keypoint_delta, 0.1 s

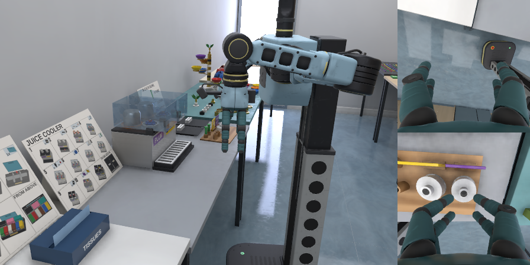R 186 591 2009, 0 100 0, 27 0 96, 33, tips 19 -25 131, 19 25 131, -19 25 131, -19 -25 131. L 90 299 823, 0 100 0, 8 0 100, 112, tips 19 66 131, 19 -66 131, -19 -66 131, -19 66 131. Base. Camera 677, 1 33 94, 100 -2 0

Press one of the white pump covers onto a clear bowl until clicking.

R501524499501500501501500501t500500500i500501500m500501500r500500500 L500500500500500501500500501 B500500500
